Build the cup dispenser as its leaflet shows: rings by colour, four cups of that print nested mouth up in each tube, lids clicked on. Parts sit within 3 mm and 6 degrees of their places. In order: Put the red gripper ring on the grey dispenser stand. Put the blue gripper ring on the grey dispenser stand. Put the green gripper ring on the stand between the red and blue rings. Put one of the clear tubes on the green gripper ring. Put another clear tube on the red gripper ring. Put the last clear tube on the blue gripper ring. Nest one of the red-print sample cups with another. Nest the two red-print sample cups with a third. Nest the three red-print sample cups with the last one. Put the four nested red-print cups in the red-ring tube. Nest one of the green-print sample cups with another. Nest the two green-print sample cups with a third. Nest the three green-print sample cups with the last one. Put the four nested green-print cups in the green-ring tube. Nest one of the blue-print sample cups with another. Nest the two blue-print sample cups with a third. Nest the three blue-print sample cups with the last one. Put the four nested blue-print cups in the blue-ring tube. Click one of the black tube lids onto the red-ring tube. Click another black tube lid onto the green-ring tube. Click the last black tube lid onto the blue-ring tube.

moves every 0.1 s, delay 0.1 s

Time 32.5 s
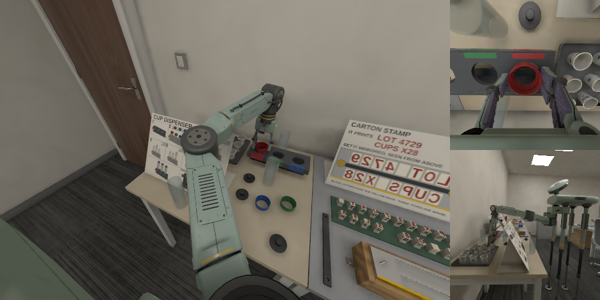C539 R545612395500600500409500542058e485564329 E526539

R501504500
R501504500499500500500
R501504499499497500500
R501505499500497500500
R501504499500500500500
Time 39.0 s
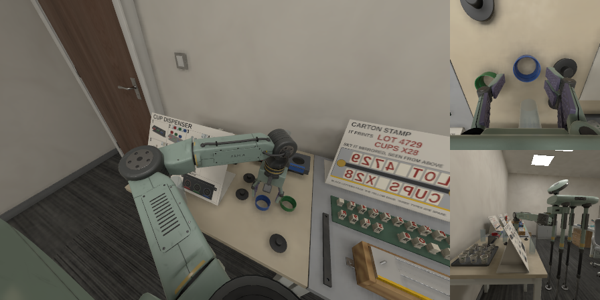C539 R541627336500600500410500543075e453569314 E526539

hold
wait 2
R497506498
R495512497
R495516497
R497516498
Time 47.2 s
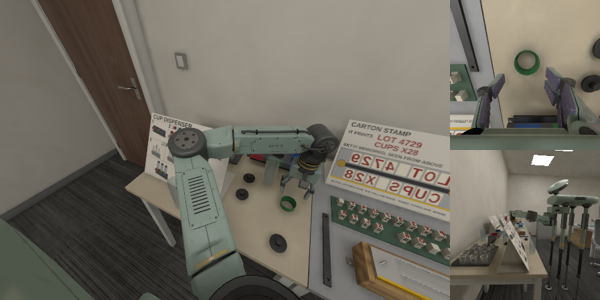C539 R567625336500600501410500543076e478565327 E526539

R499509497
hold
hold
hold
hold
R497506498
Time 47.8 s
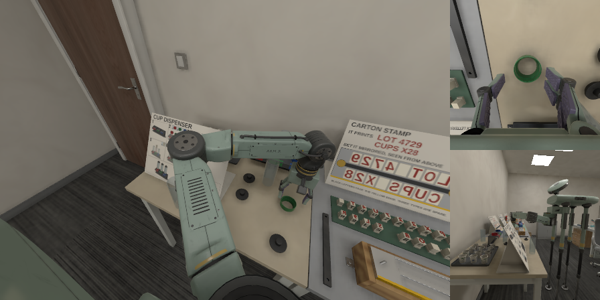C539 R567628335500600500410500543076e477567327 E526539

R495512497
R495517497
R496517499
R498514499
R499509500
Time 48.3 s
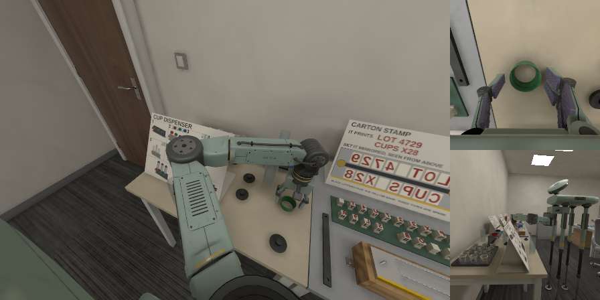C539 R565635334500600500410500543076e475570327 E526539

R500505500
hold
hold
R500499500500500500476
hold
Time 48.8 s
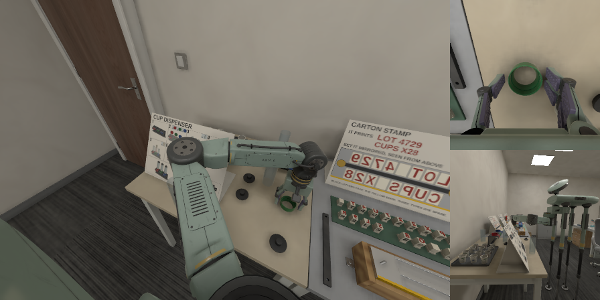C539 R565637334500600500410500543075e475572327 E526539

R500500500
hold
hold
hold
R500500500500500500492
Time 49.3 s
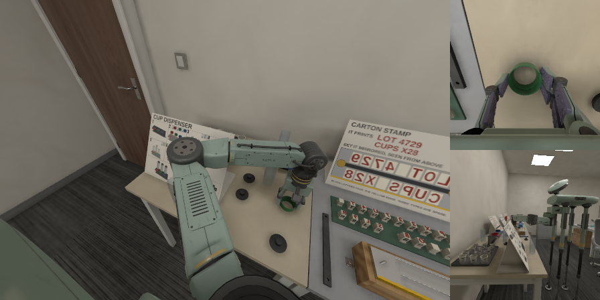C539 R565636334500600500410500543059e475572327 E526539

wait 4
R500490502
R500477506e499486498
R499464512e500480497
R500456517e502479497
R500453521e506480498
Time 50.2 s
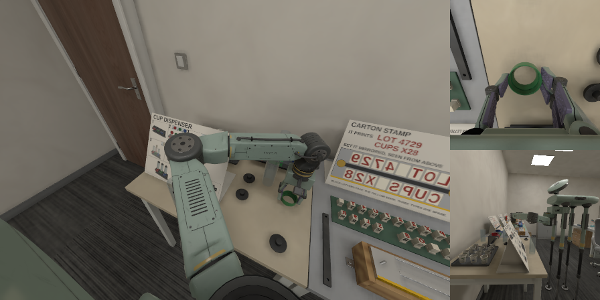C539 R565627337500600500410500543058e475567326 E526539

R500454522e507480498
R500459522e508484499
R500464524e508486499
R500470531e511487500
R500475538e515490502
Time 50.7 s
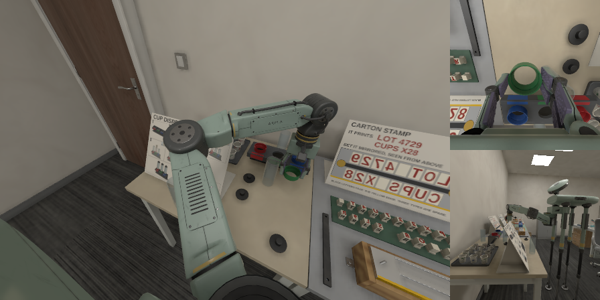C539 R564604349500600500410501543058e478557325 E526539

R500484546e518496505
R501496550e521502507
R500509551e521508508
R500519548e520512508
R500525537e515513507
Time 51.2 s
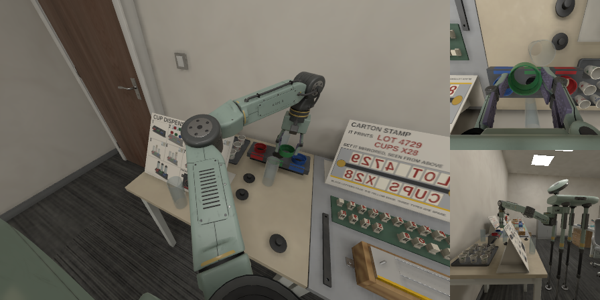C539 R564597373500600499410501543058e489556328 E526539

R500527527
R500523516
R500517508
R501509503
hold
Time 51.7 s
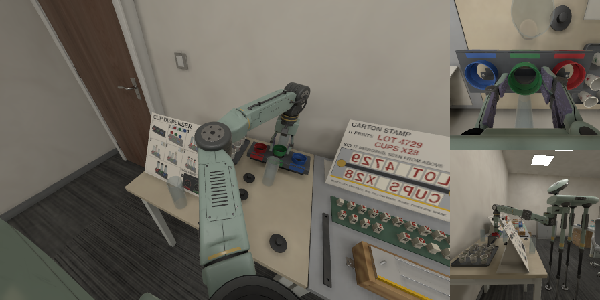C539 R564609386500600500410500543058e494563331 E526539

hold
hold
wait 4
R499502499
R499504499
R500504500
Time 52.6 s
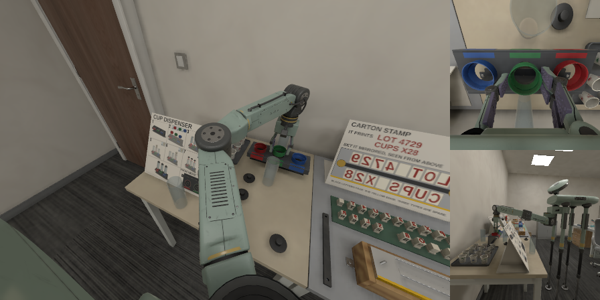C539 R564610386500600500410500543058e494563331 E526539

R500504500
R500505500
R500505500
R500505500
R500504500
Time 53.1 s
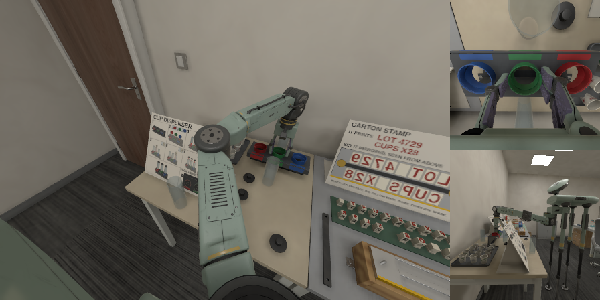C539 R564613386500600500410500543058e493565331 E526539

hold
hold
R500501500500500500512
hold
hold
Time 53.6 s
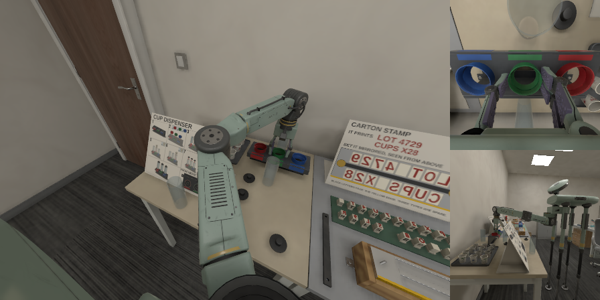C539 R564614386500600500410500543061e493565331 E526539

hold
hold
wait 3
R499491498
R496482494e495489497
R490476485e486485494
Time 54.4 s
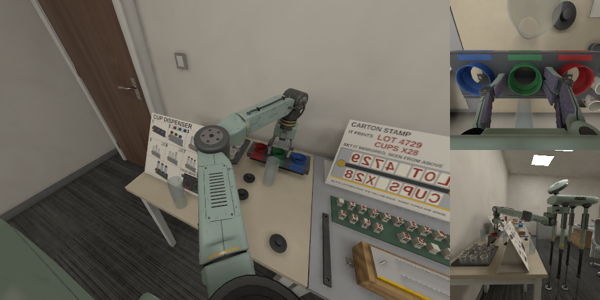C539 R564612386500600500410500543071e493565331 E526539

R484474475e476485491
R480477470e471487489
R480481469e471489488
R482489472e472494488
R485497477e478499491
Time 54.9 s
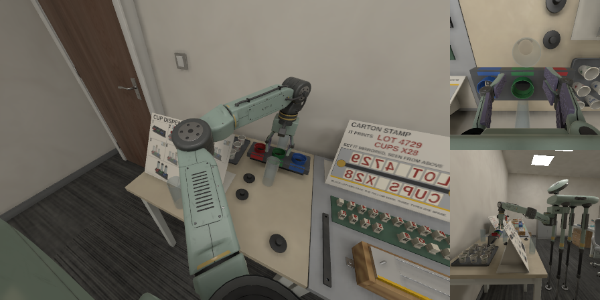C539 R556600373500600501410500543071e480557326 E526539

R490504485e486502495
R495507491
R498506496
hold
hold
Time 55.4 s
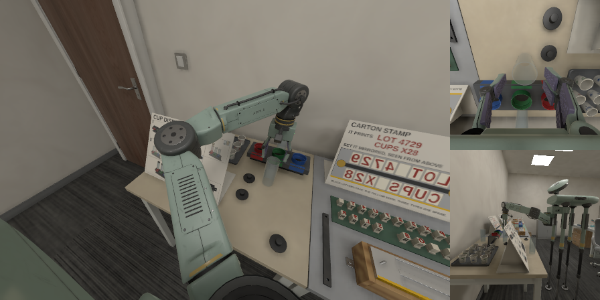C539 R551601365500600500410500543071e473558323 E526539

hold
hold
R500509500
R500519500
R500526500
R500528500e496512501
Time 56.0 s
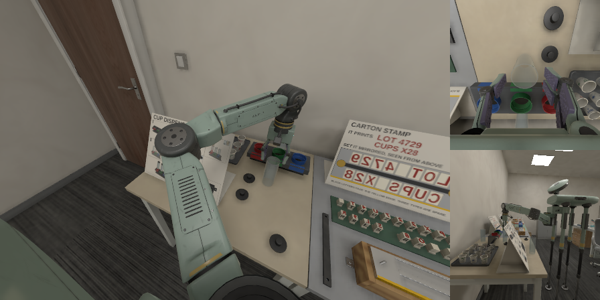C539 R551605365500600500410500543071e473560324 E526539

R500522500e498508501
R501514500
hold
R500502500
hold
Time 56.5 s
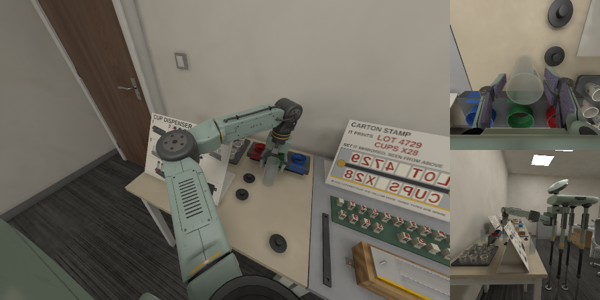C539 R551615365500600500410500543071e472564324 E526539

R500500500500500500475
hold
hold
hold
hold
hold
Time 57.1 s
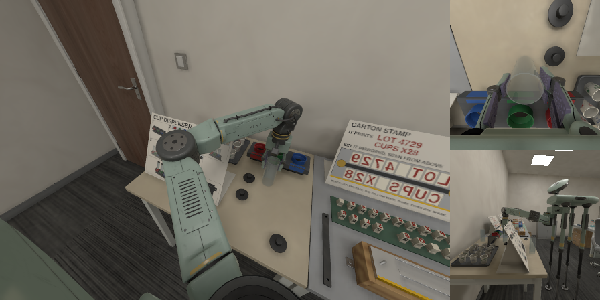C539 R551615365500600500410500543053e471564324 E526539

hold
R500500500500500500492
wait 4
R500488501
R501475502
R502461503e509480499
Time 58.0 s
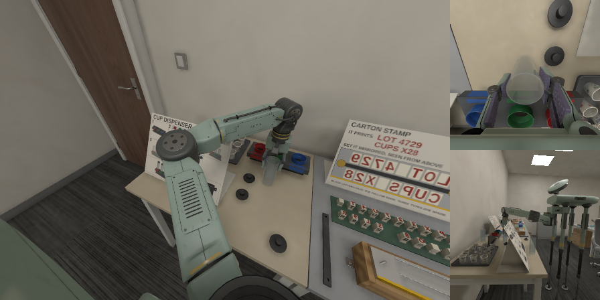C539 R551613366500600500410500543053e472564324 E526539

R504451506e512475498
R506446509e518474499
R508450513e524476501
R514458522500500500500e533480504
R519468531e541485506
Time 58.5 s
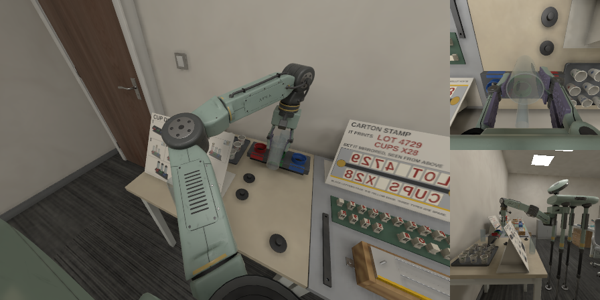C539 R554588370500600500410500543053e480552324 E526539

R520486533e541494507
R519500530e536501507
R513509521
R507511512
R502508505
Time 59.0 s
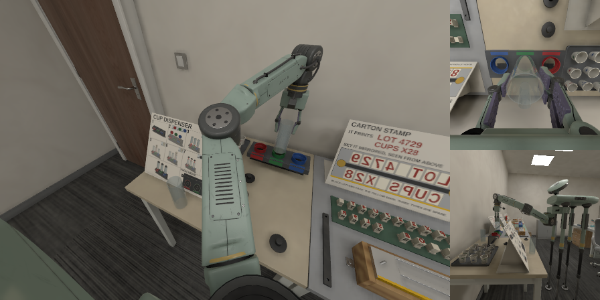C539 R563581384500600499410501543053e499549328 E526539

hold
R500501500
hold
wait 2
R500501501
R501503502
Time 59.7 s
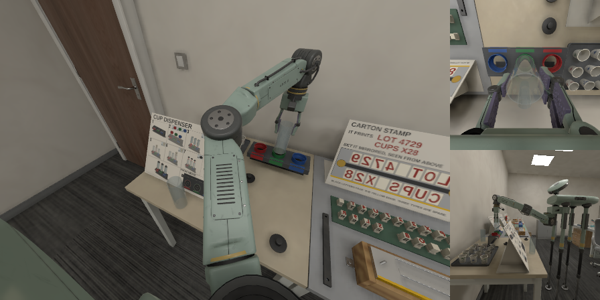C539 R564583386500600500410500543053e500550328 E526539

R501505502
R501505500
R500505500
R500505500
R500505500
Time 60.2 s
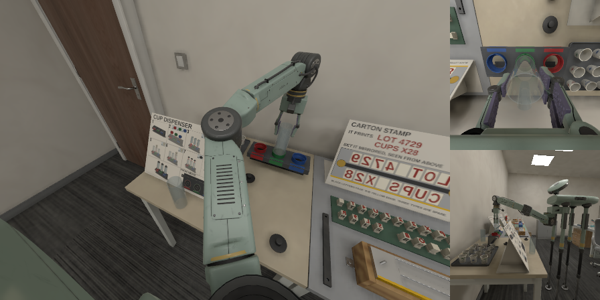C539 R564586386500600500410500543053e500551329 E526539

R500504500
R500504500
R500505500
R500504500
hold
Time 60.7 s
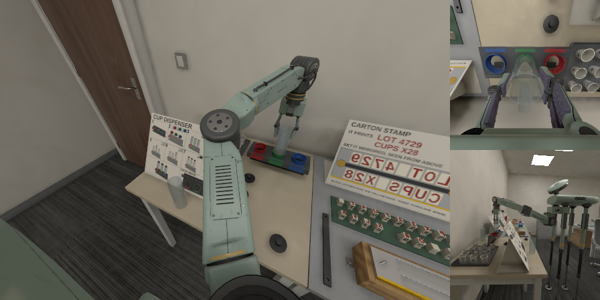C539 R564588386500600500410500543053e499553329 E526539

hold
R500501500500500500511
hold
hold
hold
hold
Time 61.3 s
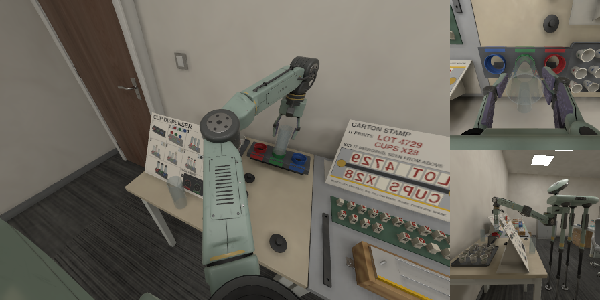C539 R564588386500600500410500543064e499553329 E526539

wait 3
R500491500
R500483500
R500477499e507487496
R499476499500500500505e507486495
R494476498e503487495
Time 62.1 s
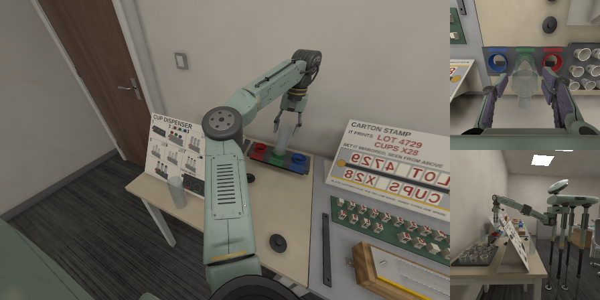C539 R564582386500600500410500543064e501550328 E526539

R488477495
R474482489
R460487483
R453491480e450495487
R452493479e450496483
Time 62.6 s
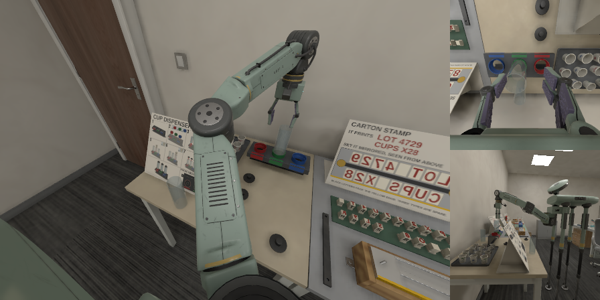C539 R553571381500600501410500543069e491545325 E526539

R450493478e452498481
R450494478e456500480
R449496478e456501477
R451497478e459503476
R450499478e461505475
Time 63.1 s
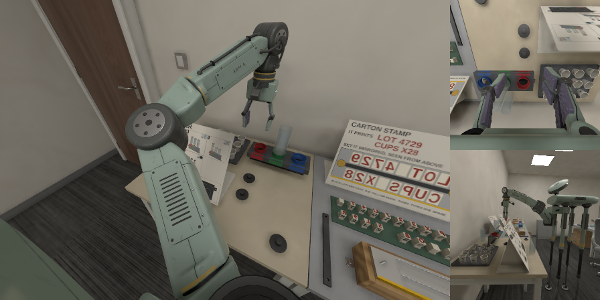C539 R527568369501600501410500543069e466544313 E526539

R450501478e462505471
R451505479e464498464
R451510479e465500462
R453516479e467508465
R453521480e469508462
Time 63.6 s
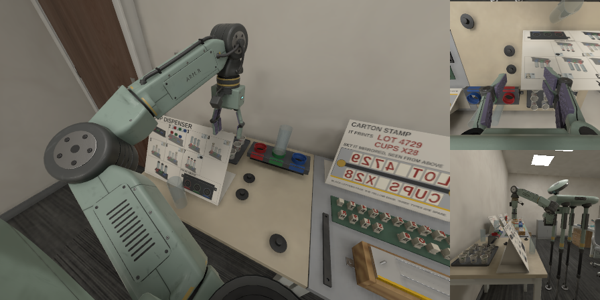C539 R501570358501600501410500543069e445545296 E526539

R456523481e473505460
R456523480e475511462
R455524480e478509459
R456523481e483504458
R456523480e484509460
